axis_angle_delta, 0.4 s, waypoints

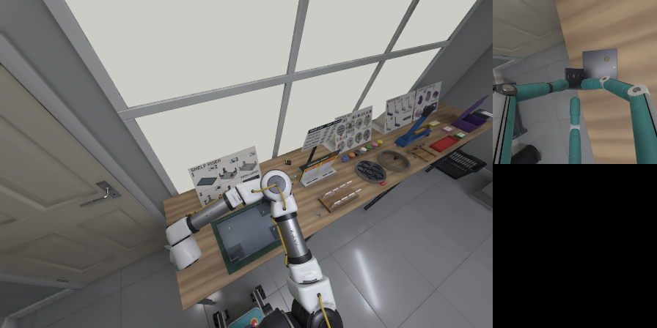R 480 163 118, 35 31 -88, -66 -59 -47, 21, tips 0 -17 199, 15 8 200, -15 9 199. Base. Camera 174 -37 957, 59 -29 -75, -44 -90 0

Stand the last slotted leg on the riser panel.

position: -0.1 0.3 -4.3; rotation: 0.04 -0.33 0.94 1.8; gripper: 2.1; thumb: 0.0 -0.1 0.0; index: 0.0 0.0 0.0; middle: -0.1 0.0 0.0
base: 0.0 0.0 0.0
